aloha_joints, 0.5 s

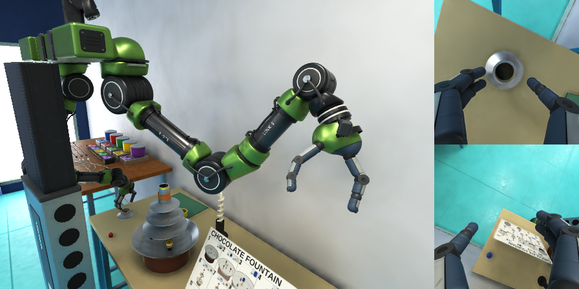R joints 75 52 92 -19 -107 147, 137 -827 593, -52 -4 -85, -38 91 19, 97, tips 0 -58 146, 12 56 147, -12 56 147. L joints -6 -35 109 -36 -40 -147, 281 275 75, 0 26 -97, 98 18 5, 68, tips 0 43 145, 12 -42 147, -12 -42 147. Torso joints 725. Base. Camera -315 -952 810, 72 63 -28, 66 -75 2
[-0.112, -0.618, 1.905, -0.636, -0.694, -2.568, 0.54, 0.000, 0.043, 0.145, 0.012, -0.042, 0.147, -0.012, -0.042, 0.147, 1.302, 0.902, 1.611, -0.331, -1.875, 2.573, 0.77, 0.000, -0.058, 0.146, 0.012, 0.056, 0.147, -0.012, 0.056, 0.147, 0.725, 0.000, 0.000, 0.000]

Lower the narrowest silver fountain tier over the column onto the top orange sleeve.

[-0.124, -0.572, 1.758, -0.725, -0.622, -2.450, 0.54, 0.000, 0.043, 0.145, 0.012, -0.043, 0.147, -0.012, -0.042, 0.147, 1.302, 0.902, 1.611, -0.331, -1.875, 2.573, 0.77, 0.000, -0.059, 0.146, 0.012, 0.057, 0.147, -0.012, 0.057, 0.147, 0.725, 0.000, 0.000, 0.000]
